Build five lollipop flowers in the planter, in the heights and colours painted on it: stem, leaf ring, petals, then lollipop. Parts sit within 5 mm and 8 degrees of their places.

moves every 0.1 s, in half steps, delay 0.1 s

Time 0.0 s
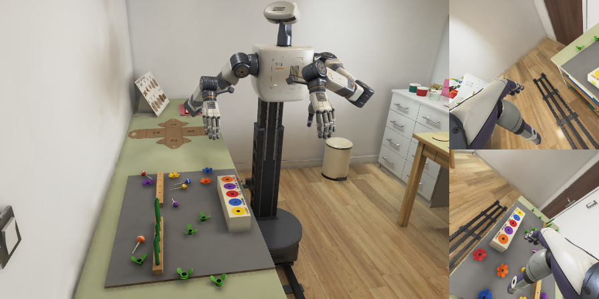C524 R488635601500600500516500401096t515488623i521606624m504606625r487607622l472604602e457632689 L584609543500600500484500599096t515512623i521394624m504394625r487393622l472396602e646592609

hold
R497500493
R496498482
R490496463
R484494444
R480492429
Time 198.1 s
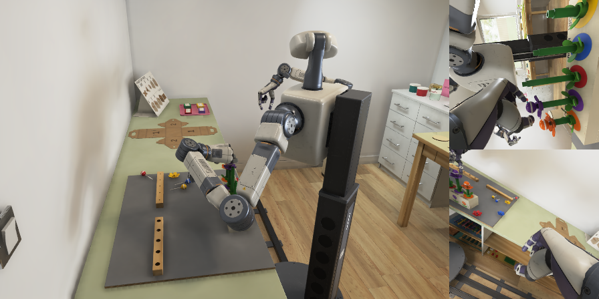C524 R554632689503598480401500484017t515524625i515570625m506543574r490540566l479539560e653606688 L504650558532552579405516527023t515480625i515428626m507455565r490459559l478460553e509652468

L478466486492472501500t500499500l501502503
L464462474487460501500m500500503r500500504
L452464463484450501500
L446472459483446500500i500501500r500500502l500500502
L445478460482444497500
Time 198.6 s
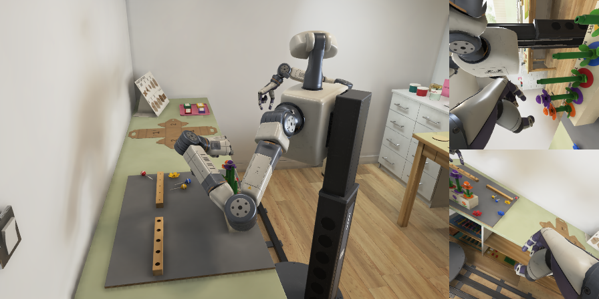C524 R554632689503598480401500484017t515524625i515570625m506543574r490540566l479539560e653606688 L496641553508560579401517498023t515480625i515427626m507457574r491460565l479462557e513648462

L445482460482444497500e535492479
L445486460481444496500l500499501e532490479
L445488460482444494500e529492484
L445490460483442493500e522492486
L445492463484442491500e518490486
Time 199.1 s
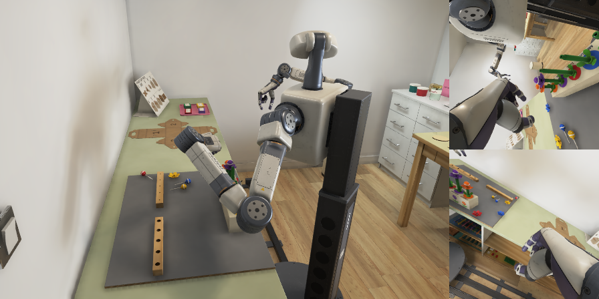C524 R554632689503598480401500484017t515524625i515570625m506543574r490540566l479539560e653606688 L482637543477571566413516453022t515480625i515427626m507457574r491460566l479461559e522646457

L445492463485444489500
L444492465485444489500
L444494462485444487500
L442494464486444485500
L441496462489444485500
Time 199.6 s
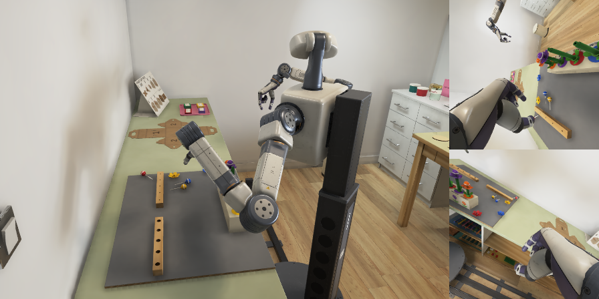C524 R555632689503598480401500484017t515524625i515570625m506543574r490540566l479539560e653606688 L465635531456583535454512412022t515480625i515427626m507457574r491460566l479461560e524642454

L439494461491444486500
L439496461492444484500
L438494460493444483500e479462488
L436496459494444481500e477458488
L434496458497444480500
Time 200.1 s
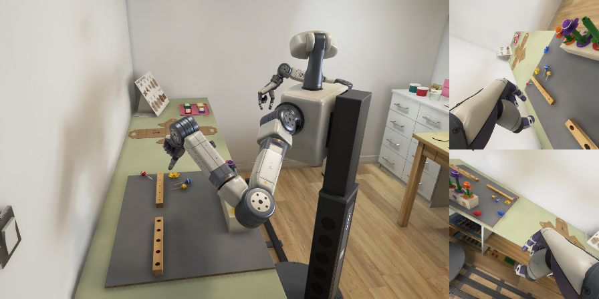C524 R554632689503598480401500484017t515524625i515570625m506543574r490540566l479539560e653606688 L450634520460592505504508400022t515480625i515427626m507457574r491460566l479461560e520635451

L429494454498444482500
L428492453498446482500
L436492456500452483500
L445494463502460487500
L463494473501474491500
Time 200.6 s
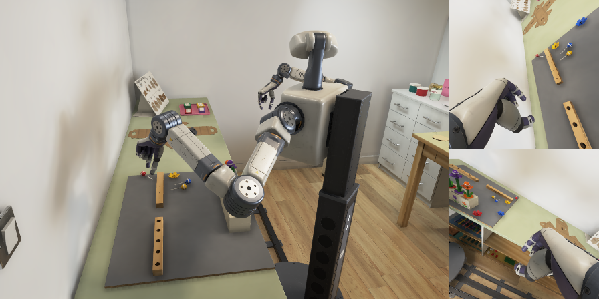C524 R554632689503598480401500484017t515524625i515570625m506543574r490540566l479539560e653606688 L433633507478597489550501413022t515480625i515427626m507457574r491460566l479461560e512625450

L477496484501484496500
L490498493
L497500498500498500500
L500500500
hold
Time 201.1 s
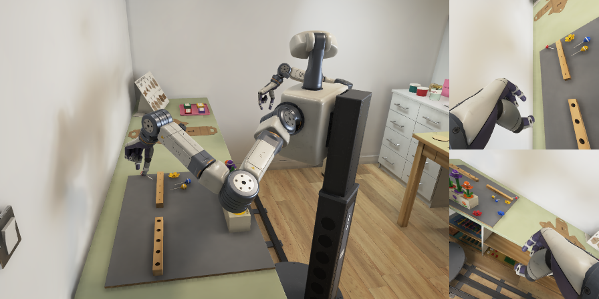C524 R554632689503598480401500484017t515524625i515570625m506543574r490540566l479539560e653606688 L427632503485598488562500421022t515479625i515427626m507457574r491460566l479461560e509622450

hold
B501500501
B502498506
B504495513
B507493520
B509491526
B511488533
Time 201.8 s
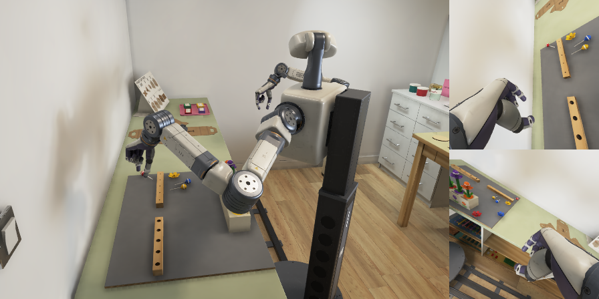C524 R550632690504598480402500481017t515524625i515570625m506543574r490540566l479539560e648606692 L429632500485598487564500423022t515480625i515427626m507457574r491460566l479461560e512622450

L499500502 B513485539
B515482545
B517479550
B519476556
B520472561
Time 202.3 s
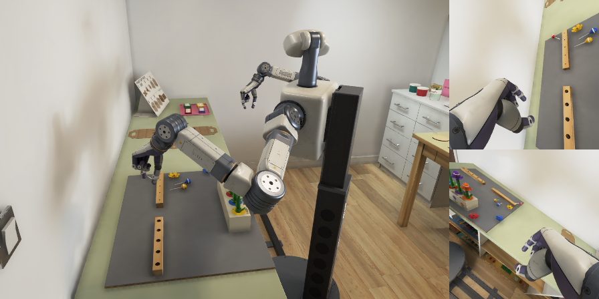C524 R529632693507598481406500466017t515524625i515570625m506543574r490540566l479539560e626606711 L439632487487598485575500434022t515480625i515427626m507457574r491460566l479461560e528622450

B520467565
B520463570
B520460573
B519456577
B517453578
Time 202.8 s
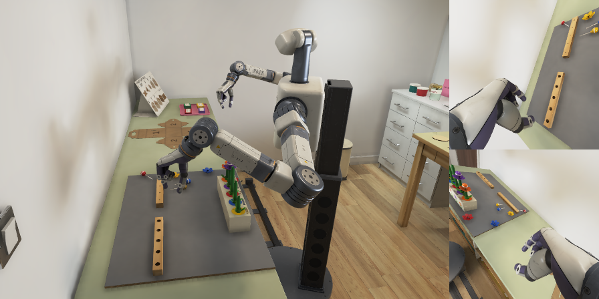C524 R497632695512598484418500443017t515524625i515570625m506543574r490540566l479539560e587606736 L462632473491598482589500455022t515480625i515427626m507457574r491460566l479461560e558622460

B516449582
B513447583
B509445584
B506444585
B502444585
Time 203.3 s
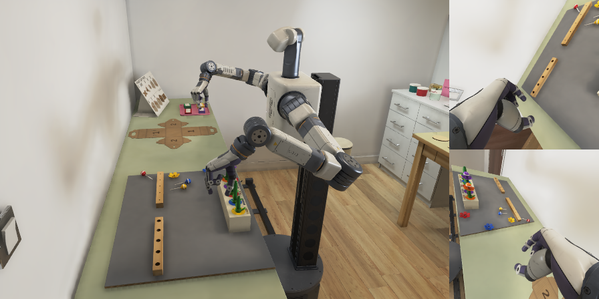C524 R466633691516598488439500421017t515524625i515570625m506543574r490540566l479539560e538606758 L499632469497598481599500484022t515480625i515427626m507457574r491460566l479461560e595622486

B498444585
B495446583
B492447582
B490451579
B487455576
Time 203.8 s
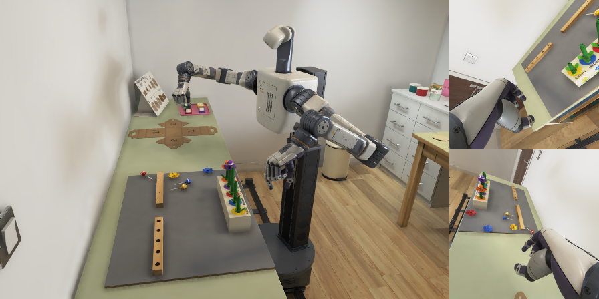C524 R445633681519598494467500406017t515524625i515570625m506543574r490540566l479539560e493606767 L547632480503598480599500516022t515480625i515427626m507457574r491460566l479461560e633622526

B485458573
B484462570
B483466566
B484470562
B484473557
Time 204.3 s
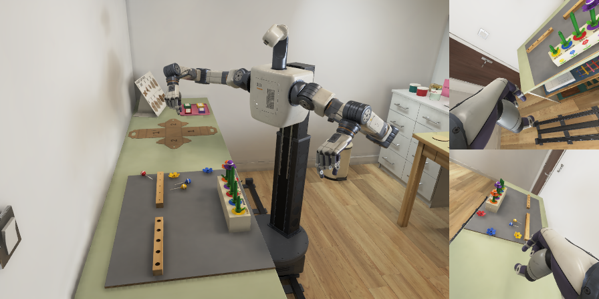C524 R439632667520598499493500400017t515524625i515570625m506543574r490540566l479539560e462606763 L591632502508598482591500542022t515480625i515427626m507457574r491460566l479461560e661622569

B484477552
B486481545
B488484540
B489488533
B491491528
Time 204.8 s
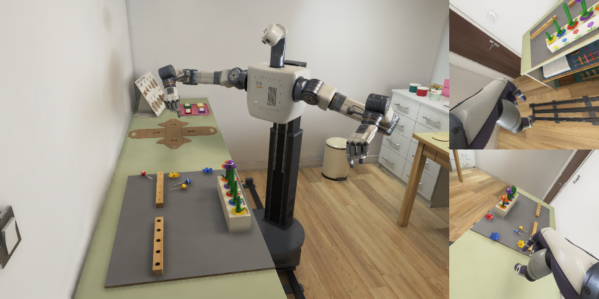C524 R440632656520598503512500401017t515524625i515570625m506543574r490540566l479539560e444606755 L621632522511598484581500558022t515480625i515427626m507457574r491460566l479461560e677622601

B494493521
B495495514
B497498507
hold
hold
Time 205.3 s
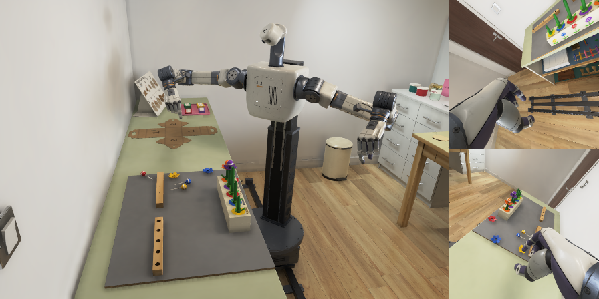C524 R442633652520598504519500402017t515524625i515570625m506543574r490540566l479539560e440606750 L632632531513598485577500564022t515480625i515427626m507457574r491460566l479461560e682622614

hold
hold
hold
R492492504500502500500
R481486506500504500500
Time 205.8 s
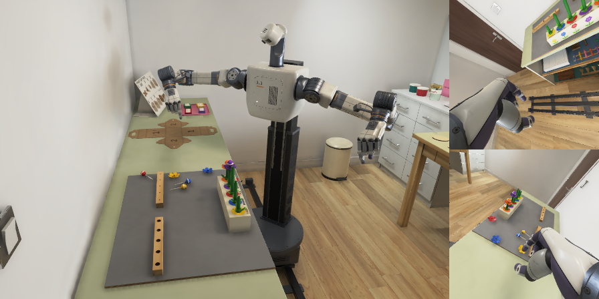C524 R442632652520598504519500402017t515524625i515570625m506543574r490540566l479539560e440606750 L632632530513598485577500564022t515479625i515427626m507457574r491460566l479461560e682622613

R463478510500508500500
R447476516500512500500
R437478519500514500500
R434488519500514500500
R434498519500514500500
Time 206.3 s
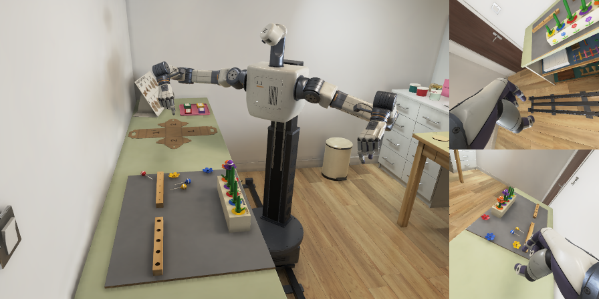C524 R432628655520598502511500401017t515524625i515570625m506543574r490540566l479539560e440603752 L632632530513598485577500564022t515480625i515427626m507457574r491460566l479461560e682622613

R434508519500514500500
R436516520502514501500
R443524518502512501500
R458524514499510502500
R475518507499506502500
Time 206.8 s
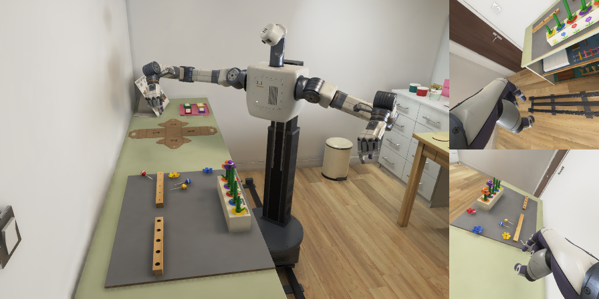C524 R415630659520598500499500400017t515524625i515570625m506543574r490540566l479539560e441602753 L632632530513598485577500564022t515480625i515427626m507457574r491460566l479461560e682622614

R488508503
hold
R500500500
hold
hold
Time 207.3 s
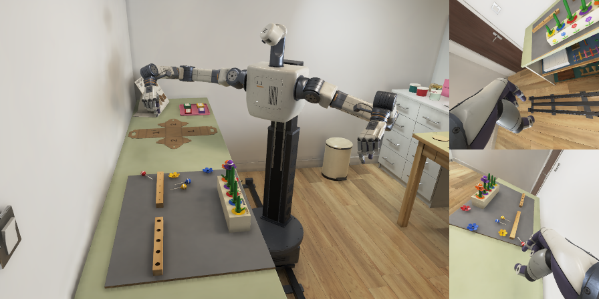C524 R412632660520598499496500400017t515524625i515570625m506543574r490540566l479539560e441600754 L632632530513598485577500564022t515479625i515427626m507457574r491460566l479461560e682622614

hold
L498502499
L497504498500498503500
L495506496502496504500e497508498
L492508497504494505500e494512495
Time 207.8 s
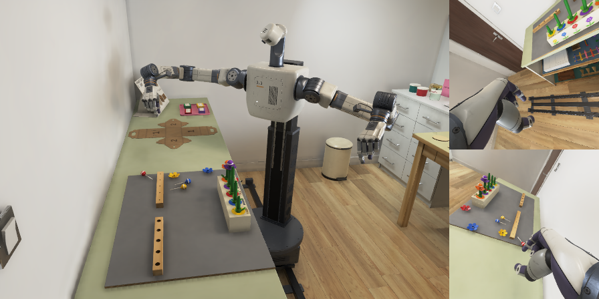C524 R412632660520598499496500400017t515524625i515570625m506543574r490540566l479539560e441600754 L631633530512598485576501565022t515480625i515427626m507457574r491460566l479461560e682622613

L489510495503492507500e492514494
L486514492504490508500e492516494
L483514490503490510500e488518489
L477516488505488511500e487522488
L472516487506486512500e483524486
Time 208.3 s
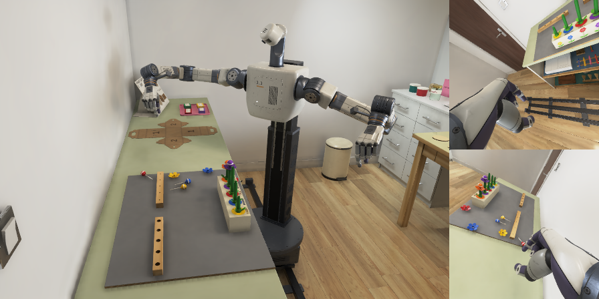C524 R412632660520598499496500400017t515524625i515570625m506543574r490540566l479539560e441600754 L627636528506599489571503570022t515479625i515427626m507457574r491460566l479461560e680625612

L466518485505486514500e482524484
L462516485505486514500e478526482
L454516484507486515500e475526480
L447514481506486516500e471524475
L440512481506486516500e468526472
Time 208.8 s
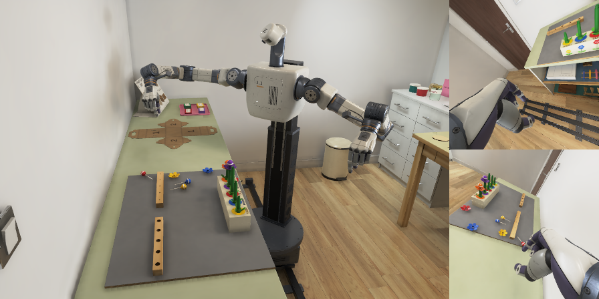C524 R412632660520598499496500400017t515524625i515570625m506543574r490540566l479539560e441600754 L617640525495600495561507579022t515479625i515427626m507457574r491460566l479461560e675631607

L432510481506488516500e463526469
L427504482506488516500e460520464
L420500482506488519500e460518464
L412496481506488519500e455516460
L404494483506488519500e449514458
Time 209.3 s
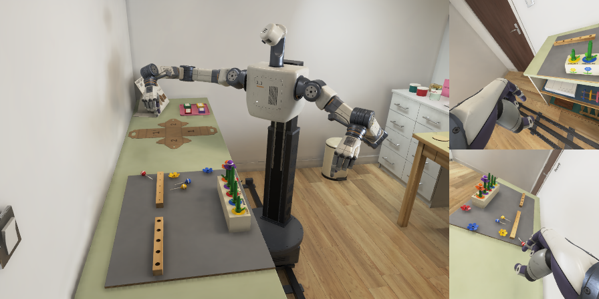C524 R412632660520598499496500400017t515524625i515570625m506543574r490540566l479539560e441600754 L597642520480598499550511586022t515479625i515427626m507457574r491460566l479461560e665637598

L393496487509490519500
L376504494514492522500
L357512503518496523500e418522453
L331518516524500525500e402520452
L308518534528502523500e386518453
